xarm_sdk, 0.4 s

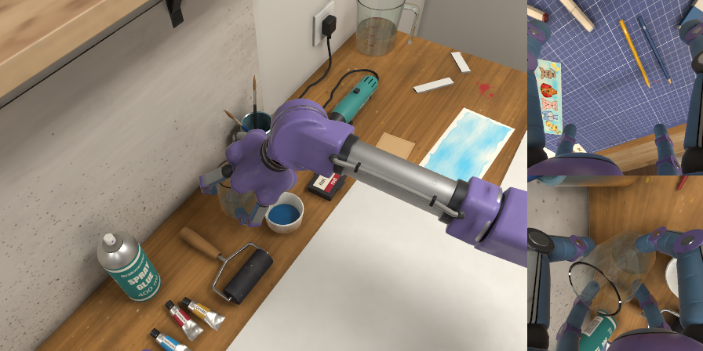R 812 -462 824, 54 -8 -84, -48 79 -39, 79, tips 0 -49 177, 50 -1 178, 0 50 178, -48 1 177. L 736 258 892, 0 0 -100, 0 -100 0, 195, tips 0 110 179, 110 0 179, 0 -110 179, -110 0 179. Camera 528 -40 1508, 28 -54 -79, -93 -37 -8
right.set_servo_cartesian([811.6, -462.0, 824.4, -155.3, 22.5, -138.7])
right.set_gripper_position(343)
right.move_thumb(0.0, -48.9, 177.4)
right.move_index(50.4, -0.5, 177.9)
right.move_middle(-0.2, 49.5, 177.8)
right.move_ring(-48.3, 0.7, 177.1)
left.set_servo_cartesian([736.3, 258.2, 892.3, 180.0, 0.0, 0.0])
left.set_gripper_position(850)
left.move_thumb(0.0, 109.8, 178.8)
left.move_index(109.9, 0.0, 178.8)
left.move_middle(0.0, -109.9, 178.8)
left.move_ring(-109.9, 0.0, 178.8)

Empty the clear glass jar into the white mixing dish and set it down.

right.set_servo_cartesian([809.6, -461.8, 838.4, -155.7, 22.9, -139.3])
right.set_gripper_position(278)
right.move_thumb(0.0, -31.0, 170.6)
right.move_index(21.3, 0.5, 166.6)
right.move_middle(0.6, 21.6, 167.0)
right.move_ring(-21.9, 0.2, 167.6)
left.set_servo_cartesian([736.3, 258.1, 892.2, 180.0, 0.0, 0.0])
